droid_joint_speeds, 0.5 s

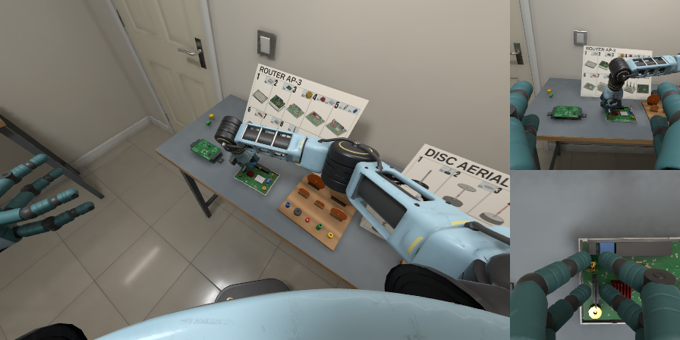R joints 66 6 -82 64 -132 88 11, 560 -42 896, 24 -21 -95, -67 -75 0, 6, tips 19 -11 131, 19 11 131, -19 12 131, -19 -12 131. L joints -27 16 59 140 -64 77 -134, 339 303 1181, 71 -70 -7, -70 -71 7, 112, tips 19 66 131, 19 -66 131, -19 -66 131, -19 66 131. Torso joints 767. Base. Camera 124 -9 1457, 57 -8 -81, -14 -99 0

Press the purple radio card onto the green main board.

[0.01, 0.03, 0.02, 0.00, 0.09, -0.05, -0.27, 1.00, 0.000, 0.009, 0.000, 0.000, -0.012, -0.003, 0.000, -0.008, 0.000, 0.000, 0.008, 0.000, 0.00, 0.00, 0.00, 0.00, 0.00, 0.00, 0.00, 0.00, 0.000, 0.000, 0.000, 0.000, 0.000, 0.000, 0.000, 0.000, 0.000, 0.000, 0.000, 0.000, 0.000, 0.000, 0.000, 0.000]
